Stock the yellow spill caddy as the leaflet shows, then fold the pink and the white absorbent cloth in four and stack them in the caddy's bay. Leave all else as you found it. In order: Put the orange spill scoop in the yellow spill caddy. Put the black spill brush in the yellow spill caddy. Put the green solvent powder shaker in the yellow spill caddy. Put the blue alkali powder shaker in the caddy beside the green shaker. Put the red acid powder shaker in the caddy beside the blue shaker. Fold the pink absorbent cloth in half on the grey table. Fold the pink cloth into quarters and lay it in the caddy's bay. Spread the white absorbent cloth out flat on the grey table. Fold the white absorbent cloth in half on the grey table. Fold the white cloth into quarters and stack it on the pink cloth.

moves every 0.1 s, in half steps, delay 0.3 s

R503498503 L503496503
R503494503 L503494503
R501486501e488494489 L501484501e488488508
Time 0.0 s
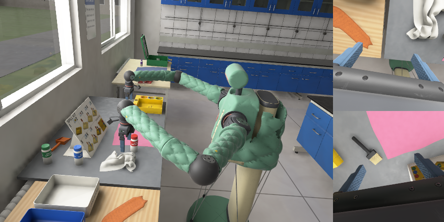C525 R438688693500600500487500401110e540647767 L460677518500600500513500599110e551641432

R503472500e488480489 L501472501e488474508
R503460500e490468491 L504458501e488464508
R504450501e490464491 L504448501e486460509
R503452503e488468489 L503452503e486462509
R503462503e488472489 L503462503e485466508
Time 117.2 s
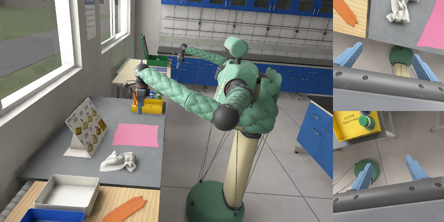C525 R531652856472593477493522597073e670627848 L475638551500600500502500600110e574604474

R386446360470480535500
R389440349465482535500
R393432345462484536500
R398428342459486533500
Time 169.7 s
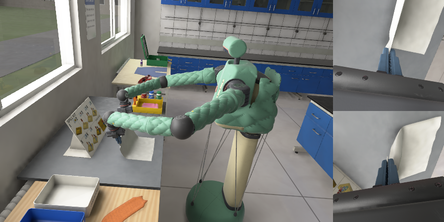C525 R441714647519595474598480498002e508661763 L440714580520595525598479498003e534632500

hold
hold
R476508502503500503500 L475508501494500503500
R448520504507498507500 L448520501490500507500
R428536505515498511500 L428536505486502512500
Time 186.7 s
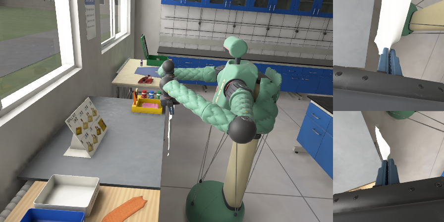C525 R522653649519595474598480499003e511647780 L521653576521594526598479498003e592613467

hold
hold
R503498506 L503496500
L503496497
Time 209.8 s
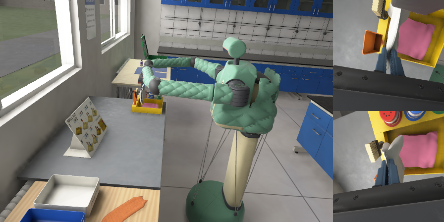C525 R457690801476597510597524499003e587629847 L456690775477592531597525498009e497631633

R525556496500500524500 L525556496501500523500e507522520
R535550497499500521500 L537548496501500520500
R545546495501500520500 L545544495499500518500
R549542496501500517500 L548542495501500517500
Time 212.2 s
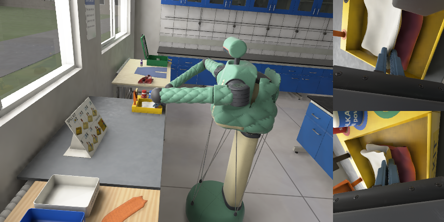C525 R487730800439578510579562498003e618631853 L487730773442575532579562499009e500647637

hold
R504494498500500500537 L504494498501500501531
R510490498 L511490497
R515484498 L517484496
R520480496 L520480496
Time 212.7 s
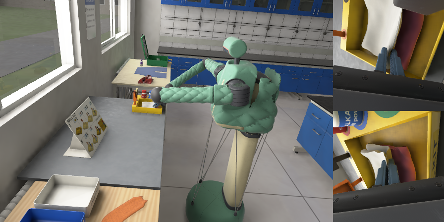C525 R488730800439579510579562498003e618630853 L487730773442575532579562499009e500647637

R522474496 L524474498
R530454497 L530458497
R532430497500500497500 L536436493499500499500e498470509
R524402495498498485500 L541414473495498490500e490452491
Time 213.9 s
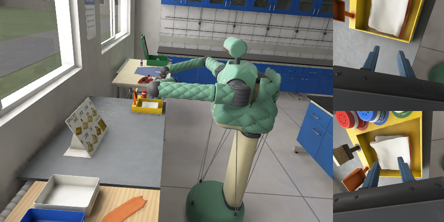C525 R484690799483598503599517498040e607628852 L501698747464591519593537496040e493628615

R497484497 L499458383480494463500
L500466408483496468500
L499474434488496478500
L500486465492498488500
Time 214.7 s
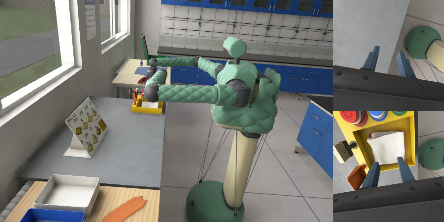C525 R479683798500600500600500498040e595628850 L500686714499600500600501498040e492625588

hold
hold
R504496496 L501500496
hold
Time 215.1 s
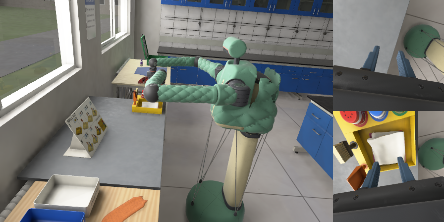C525 R479683798500600500600500498040e595628850 L500686714499600500600501498040e492625588

R503496497
L503496500
hold
hold
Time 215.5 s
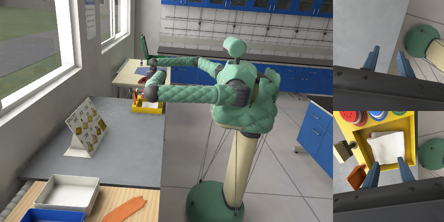C525 R479683798500600500600500498040e595628850 L500687714499600500600501498040e492625588

hold
hold
hold
hold
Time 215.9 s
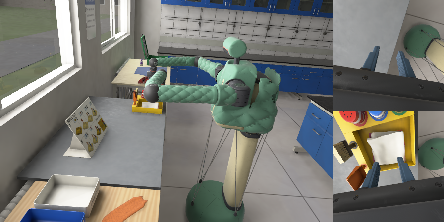C525 R479683798500600500600500498040e595628850 L500687714499600500600501498040e492625588

hold
hold
hold
hold
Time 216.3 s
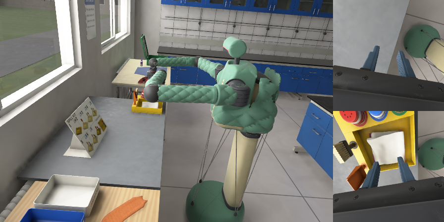C525 R479683798500600500600500498040e595628850 L500687714499600500600501498040e492625588

hold
hold
hold
hold
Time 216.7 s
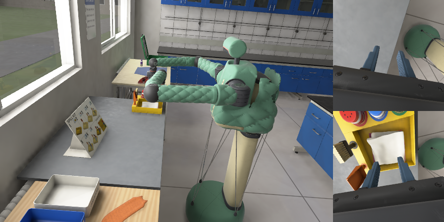C525 R479683798500600500600500498040e595628850 L500687714499600500600501498040e492625588

done
